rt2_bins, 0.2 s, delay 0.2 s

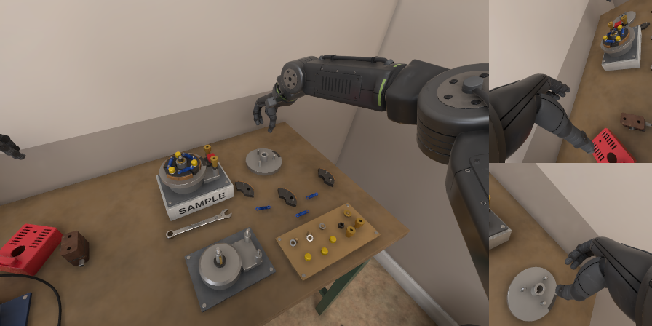R 696 -78 149, 0 0 -100, 84 54 0, 36, tips 13 15 104, 20 63 105, 5 63 105, -9 34 55, -18 32 50. L 421 426 245, 0 0 -100, -95 32 0, 81, tips 13 10 103, 18 -89 104, 3 -90 105, -11 -90 102, -24 -88 86. Base. Camera 136 -1 522, 73 -2 -68, -3 -100 0

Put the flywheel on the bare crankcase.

0 127 129 109 128 128 128 142 128 128 128 128 128 128 128 128 128 128 128 128 128 128 128 128 128 128 128 128 128 0 128 128 128 128 128 128 128 128 128 128 128 128 128 128 128 128 128 128
